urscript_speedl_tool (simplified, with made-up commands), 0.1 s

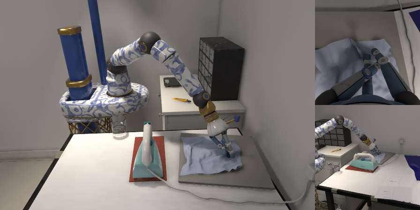R 281 580 704, 43 78 -46, -72 -1 -69, 26, tips 0 34 130, 13 13 156, -9 5 154. Camera 618, -2 45 90, 100 4 0

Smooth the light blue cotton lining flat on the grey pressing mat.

speedl(in_tool([-0.057, -0.042, -0.041, 0.00, 0.00, 0.00]), a=5)
rq_move(206)
set_thumb([0.000, 0.000, 0.000])
set_index([0.000, 0.000, 0.000])
set_middle([-0.013, 0.008, -0.002])
